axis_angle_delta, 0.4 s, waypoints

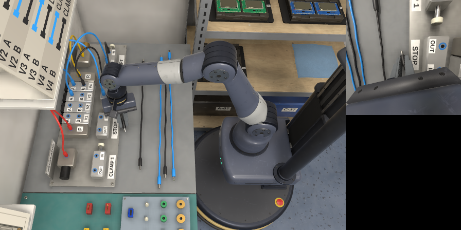R 564 11 27, -7 25 -97, 96 26 0, 11. Base. Camera 426 545 1073, -4 -48 -88, -100 1 4

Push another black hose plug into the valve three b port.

position: 1.2 -2.5 4.5; rotation: -0.93 -0.29 0.24 14.3; gripper: 0.0
base: 0.0 0.0 0.0
